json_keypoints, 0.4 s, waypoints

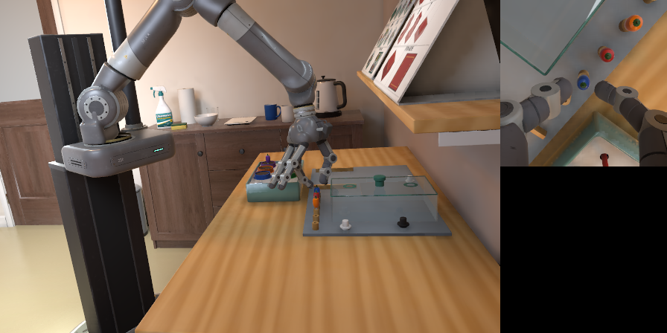R 565 327 81, 17 -5 -98, -38 -93 -2, 23, tips 0 -24 176, 30 124 157, 0 22 178, -30 122 159. Base. Camera 1184 -564 422, -67 69 -26, 73 68 -9
{"arm": {"points": [544.6, 332.6, 198.8, 572.7, 347.0, 81.1, 556.4, 306.9, 80.2], "thumb": [0.0, -24.4, 176.1], "index": [30.3, 124.5, 156.8], "middle": [0.0, 22.2, 178.3], "ring": [-30.3, 122.4, 159.1]}, "base": [0.0, 0.0, 0.000]}

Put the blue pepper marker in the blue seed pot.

{"arm": {"points": [544.7, 332.7, 177.2, 572.3, 345.7, 59.4, 557.1, 308.4, 58.6], "thumb": [0.0, -22.9, 176.0], "index": [30.3, 125.5, 156.8], "middle": [0.0, 21.0, 178.3], "ring": [-30.3, 125.2, 156.7]}}
